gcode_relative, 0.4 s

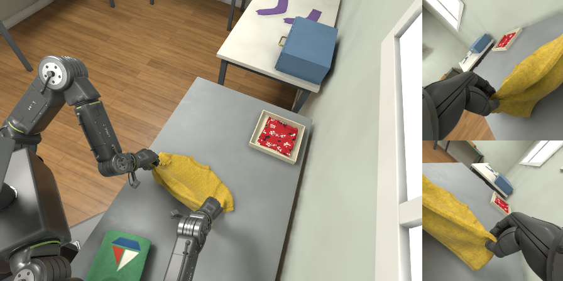R 542 -230 950, 12 5 -99, 89 43 13, 0, tips 13 34 103, 17 47 105, 4 46 104, -11 42 103, -23 44 92. L 437 15 949, 12 4 -99, -95 -29 -12, 1, tips 14 -36 102, 18 -51 105, 4 -50 105, -11 -46 103, -23 -47 91. Base. Camera 353 -408 1797, 34 42 -84, 86 -50 10

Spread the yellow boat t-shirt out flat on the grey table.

T1 G91 G1 X2.3 Y1.3 Z4.6 A0.6 B-0.9 C0.0 S0.0
T2 G91 G1 X1.2 Y0.4 Z4.3 A0.5 B-1.1 C-0.3 S0.0
